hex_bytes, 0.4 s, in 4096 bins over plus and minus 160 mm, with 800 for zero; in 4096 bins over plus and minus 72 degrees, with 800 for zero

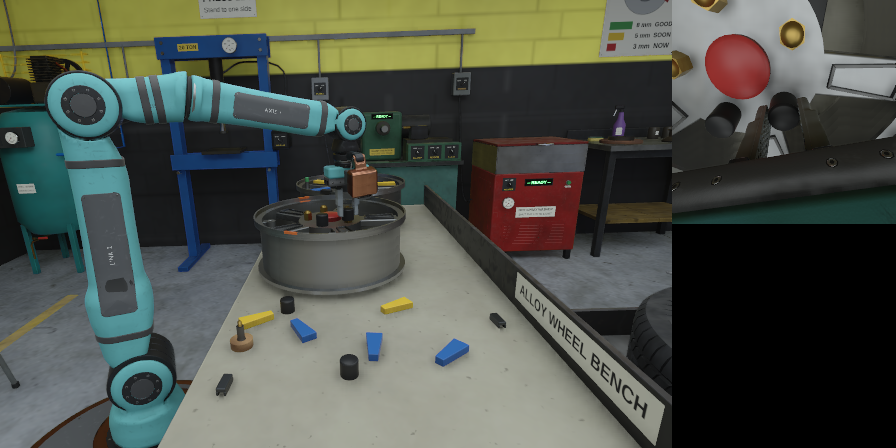R 22 263 1015, 0 100 0, 95 0 31, 30. Base. Camera 435, -1 28 96, 100 3 0

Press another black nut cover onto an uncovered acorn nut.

80480287B800800800FFD800800800
